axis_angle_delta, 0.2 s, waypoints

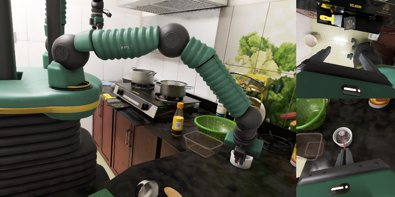R 624 -458 54, 50 30 -81, 46 -89 -4, 6. L 299 405 426, 0 0 -100, 0 -100 0, 110. Base. Camera -38 -872 450, 48 84 -26, 88 -48 9

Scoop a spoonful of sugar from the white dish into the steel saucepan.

right position: -0.4 -0.3 -0.2; rotation: 0.47 -0.88 0.00 13.7; gripper: 0.4
left position: 0.0 0.0 0.0; rotation: 0.12 -0.99 -0.03 0.1
base: 0.0 0.0 0.0
